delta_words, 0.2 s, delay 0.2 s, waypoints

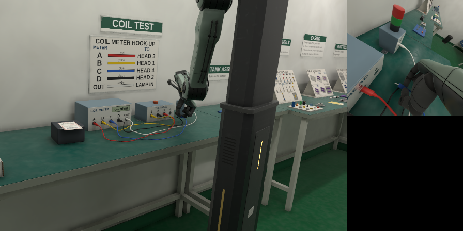R 82 476 1815, -27 96 -7, 75 26 61, 0, tips 23 43 128, 26 66 131, 8 54 76, -13 52 68. Base. Camera 510, 2 25 97, 100 -8 0

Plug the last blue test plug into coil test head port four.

R down 1 away 1 tipaway 0t503516492i502485490m500499501r500500500 B500500500
